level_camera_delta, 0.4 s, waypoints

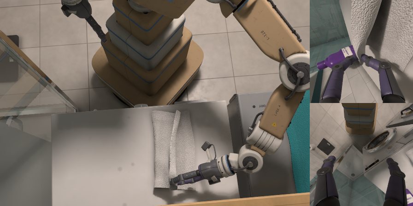R -203 867 450, 0 100 0, 76 0 -65, 126, tips 0 -74 146, 0 74 147. L 62 1015 1, -86 44 -28, 47 88 -7, 0, tips 0 5 144, 0 -11 146. Camera 1935, 0 97 24, 100 0 0

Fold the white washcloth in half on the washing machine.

R500500500500500500500 L516520494503495509500t500476484i500539473
